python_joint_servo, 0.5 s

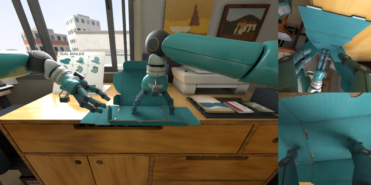R joints 70 25 -47 81 55 -100 -28, 522 -54 17, 6 0 -100, 8 100 1, 126, tips 0 -75 145, 12 74 147, -12 75 146. L joints 55 52 -40 80 113 -68 -154, 519 134 55, -2 -79 -61, 99 6 -11, 70, tips 0 44 145, 12 -43 147, -12 -43 147. Torso joints 465. Base. Head 0 23. Camera 199 0 230, 92 0 -39, 0 -100 0
right.servo_j([1.228, 0.443, -0.826, 1.410, 0.966, -1.739, -0.497])
right.gripper.move(0.126)
right.move_thumb(0.000, -0.075, 0.145)
right.move_index(0.012, 0.074, 0.147)
right.move_middle(-0.012, 0.075, 0.146)
left.servo_j([0.954, 0.907, -0.690, 1.396, 1.975, -1.187, -2.682])
left.gripper.move(0.070)
left.move_thumb(0.000, 0.044, 0.145)
left.move_index(0.012, -0.043, 0.147)
left.move_middle(-0.012, -0.043, 0.147)
torso.move(0.465)
base.move(0.000, 0.000, 0.000)
head.move(0.000, 0.401)

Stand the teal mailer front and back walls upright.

right.servo_j([1.225, 0.435, -0.843, 1.396, 0.960, -1.741, -0.504])
right.gripper.move(0.117)
right.move_thumb(0.000, -0.070, 0.147)
right.move_index(0.012, 0.059, 0.151)
right.move_middle(-0.012, 0.074, 0.146)
left.servo_j([0.949, 0.879, -0.708, 1.385, 1.911, -1.173, -2.818])
left.move_index(0.012, -0.043, 0.146)
head.move(-0.002, 0.398)
